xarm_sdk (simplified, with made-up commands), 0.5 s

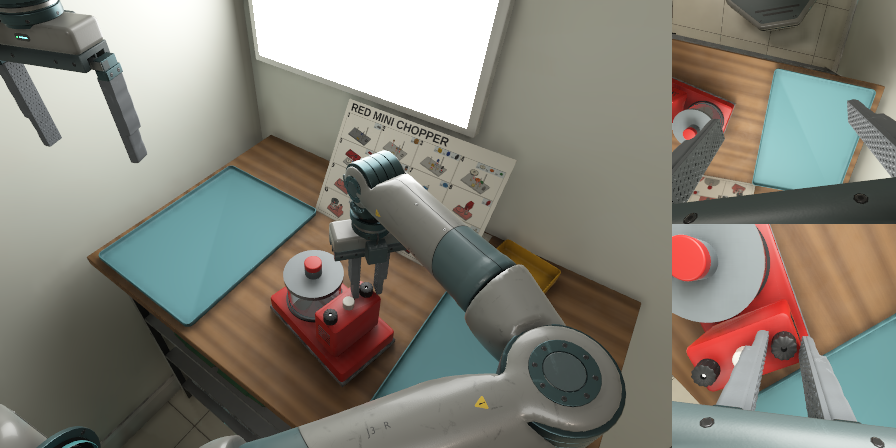R 531 -378 147, 1 0 -100, 47 -88 0, 33. L 435 0 461, 0 0 -100, 0 100 0, 128. Camera 48 -456 803, 68 19 -71, 27 -96 0
right.set_servo_cartesian([531.5, -378.0, 147.4, 179.7, -0.3, 27.9])
right.set_gripper_position(217)
left.set_servo_cartesian([435.0, -0.3, 460.9, 179.9, -0.1, -180.0])
left.set_gripper_position(850)

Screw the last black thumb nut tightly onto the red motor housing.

right.set_servo_cartesian([531.8, -377.8, 147.5, 179.6, 0.1, 100.4])
left.set_servo_cartesian([434.9, -0.4, 460.9, 180.0, -0.1, -180.0])
